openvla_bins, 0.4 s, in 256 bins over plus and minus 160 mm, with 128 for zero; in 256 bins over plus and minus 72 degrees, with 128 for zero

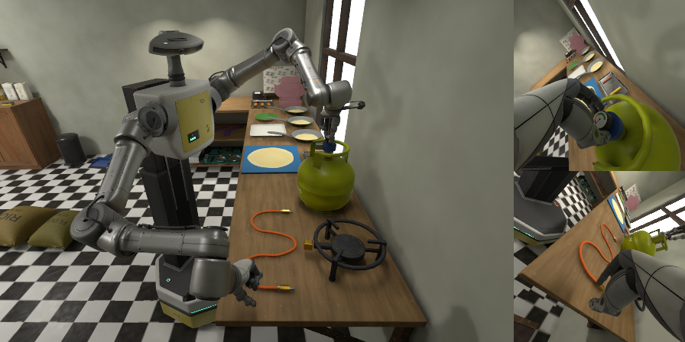R -11 340 711, 43 81 40, 11 -49 87, 17, tips 15 27 134, 16 74 136, 7 47 80, -11 44 71. L 301 -138 1062, 3 87 49, -5 49 -87, 44, tips 14 -20 134, 25 -80 135, 7 -81 135, -11 -44 71. Base. Camera 732, -3 -87 -49

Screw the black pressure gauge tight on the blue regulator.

128 128 128 128 128 128 42 128 128 128 128 128 128 128 128 128 128 128 128 128 128 127 127 97 110 109 128 128 128 128 128 128 128 128 128 128 128 128 128 128 128
